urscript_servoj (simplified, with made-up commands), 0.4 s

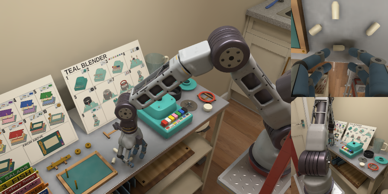R joints -47 36 99 6 51 127, 676 419 34, -12 -1 -99, 10 -99 0, 38, tips 19 -27 147, 18 27 147, -18 26 146, -18 -27 147. Torso joints 314. Base. Camera 139 881 924, 56 -54 -63, -68 -73 2
servoj([-0.8175, 0.6201, 1.7198, 0.1036, 0.8914, 2.2155])
rq_move(178)
set_thumb([0.019, -0.027, 0.147])
set_index([0.018, 0.027, 0.147])
set_middle([-0.018, 0.026, 0.146])
set_ring([-0.018, -0.027, 0.147])
set_torso([0.314])
set_base([0.000, 0.000, 0.0000])

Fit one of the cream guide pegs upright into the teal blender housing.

servoj([-0.7982, 0.5970, 1.7054, 0.1599, 0.9084, 2.2805])
rq_move(201)
set_thumb([0.019, -0.020, 0.147])
set_index([0.018, 0.022, 0.147])
set_middle([-0.018, 0.021, 0.146])
set_ring([-0.018, -0.022, 0.147])
